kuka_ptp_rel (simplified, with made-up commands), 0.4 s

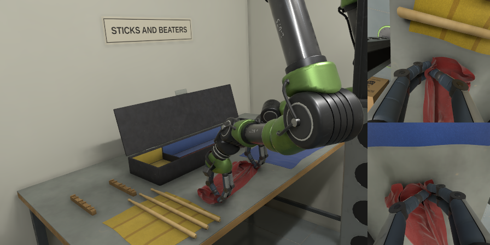R joints -22 -24 106 -18 -45 -152, 351 -139 825, 0 0 -100, -100 -4 0, 0, tips 0 -7 145, 12 5 146, -12 4 147. L joints -25 -33 112 -28 -47 -134, 288 165 828, 0 0 -100, 99 13 0, 0, tips 0 7 146, 12 -3 147, -12 -4 147. Torso joints 750. Base. Camera -289 822 1295, 72 -65 -24, -68 -73 -8

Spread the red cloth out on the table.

R: PTP_REL {A1 0.63, A2 -0.02, A3 1.47, A4 0.92, A5 -1.20, A6 -1.43}
R: GRIP(0.5)
L: PTP_REL {A1 0.74, A2 0.51, A3 1.28, A4 1.54, A5 -1.02, A6 -2.61}
